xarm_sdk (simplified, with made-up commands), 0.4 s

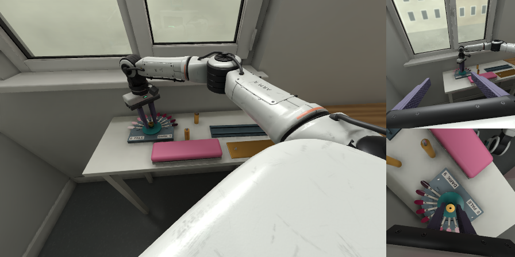R 608 -184 54, 0 0 -100, -10 100 0, 35. L 327 237 367, 70 -64 -33, -67 -74 2, 128. Base. Head -40 45. Camera 133 -52 467, 55 -45 -71, -64 -77 0
right.set_servo_cartesian([608.0, -184.1, 53.5, 179.8, -0.1, -174.3])
right.set_gripper_position(234)
left.set_servo_cartesian([327.3, 237.2, 366.9, 176.9, -71.0, -39.1])
left.set_gripper_position(850)
base.move(0.0, 0.0, 0.0)
head.move(-39.6, 44.9)

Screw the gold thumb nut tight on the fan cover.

right.set_servo_cartesian([608.0, -183.7, 53.5, 179.8, -0.1, -174.3])
right.set_gripper_position(1)
left.set_servo_cartesian([327.3, 237.1, 367.2, 176.9, -71.0, -39.1])
base.move(-0.1, 0.1, 0.0)
head.move(-39.5, 44.8)
